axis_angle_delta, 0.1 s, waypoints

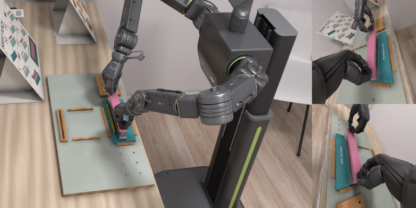R 462 -104 100, -1 -1 -100, 67 74 -1, 19, tips 11 23 104, 19 55 104, 4 54 104, -8 35 48, -18 34 43. L 464 102 102, 0 1 -100, -55 84 1, 19, tips 12 -23 104, 20 -55 105, 5 -55 104, -9 -34 48, -18 -34 43. Base. Camera 827 1305 1208, -29 -73 -62, -96 26 14

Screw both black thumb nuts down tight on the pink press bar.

right position: 0.2 0.1 0.1; rotation: 0.00 -0.02 -1.00 28.4; gripper: 0.4; thumb: 0.4 2.2 -0.8; index: -0.1 -1.0 -0.3; middle: 0.0 -0.9 -0.3; ring: -0.1 0.1 -0.1; little: 0.0 0.0 0.0
left position: 0.1 0.0 0.0; rotation: 0.00 -0.02 -1.00 27.6; gripper: 0.6; thumb: 0.3 -2.2 -0.8; index: -0.2 1.2 -0.3; middle: 0.0 0.9 -0.3; ring: 0.1 0.1 0.1; little: 0.0 0.0 0.0
base: 0.0 0.0 0.0
